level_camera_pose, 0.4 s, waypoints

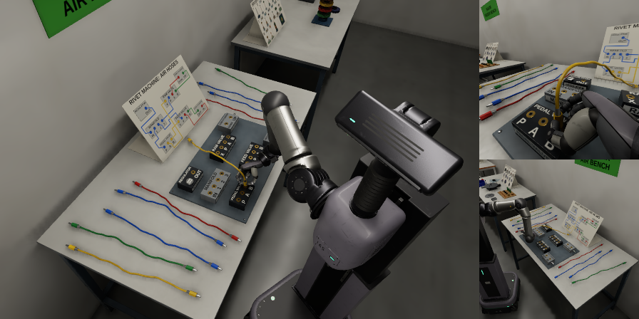R 60 1058 778, -19 63 -75, -97 -3 22, 2, tips 15 27 89, 16 47 92, 5 38 52, -9 37 47. Base. Camera 1118, 3 76 65, 100 -4 0
R515765444481563425403497522002t500500500i500500500m500500500r500500500 B500500500

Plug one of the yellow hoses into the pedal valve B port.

R516766445488567427401497514000t501520487i506476476
